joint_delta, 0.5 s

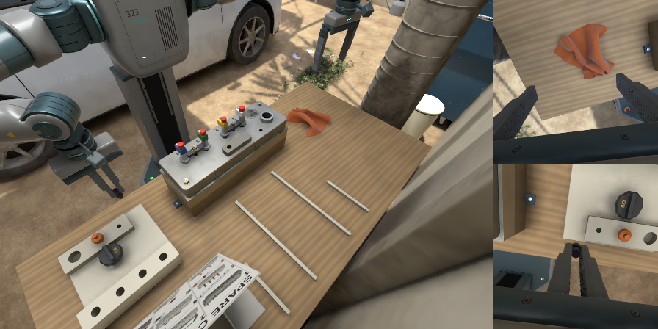R joints 86 74 -88 131 88 -89 56, 437 -378 935, 1 0 -100, 1 -100 0, 12. L joints 101 68 -90 105 97 -99 27, 544 447 1040, 0 0 -100, -18 -98 0, 128. Torso joints 690. Base. Camera 918 -356 1482, -43 43 -79, 70 72 1

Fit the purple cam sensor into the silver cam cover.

R609477583476646373514488 B500500500
